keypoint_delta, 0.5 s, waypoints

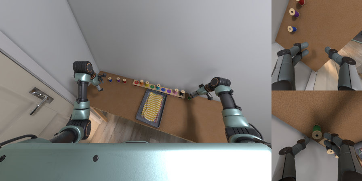R 490 665 400, -12 97 23, -89 0 -45, 38, tips 0 -28 146, 12 27 146, -12 27 146. L -264 560 419, 6 97 22, 25 20 -95, 44, tips 0 31 146, 12 -30 146, -12 -30 147. Base. Head 0 56. Camera 732, 0 83 56, 100 0 0

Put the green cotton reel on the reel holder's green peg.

R499528500504501502496501498t500500500i500500500m500499500 L500500500t500501500i500500500m500500500 B500500500
